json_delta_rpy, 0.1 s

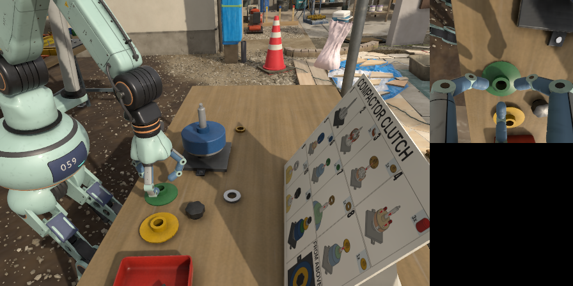R 459 -72 32, 1 0 -100, 99 -14 1, 47, tips 0 -31 133, 27 16 132, -28 16 133. Base. Camera 837 -500 480, -38 76 -52, 91 42 -6

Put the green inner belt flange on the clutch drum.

{"arm": {"position": {"x": 0.0, "y": 0.2, "z": -6.8}}}
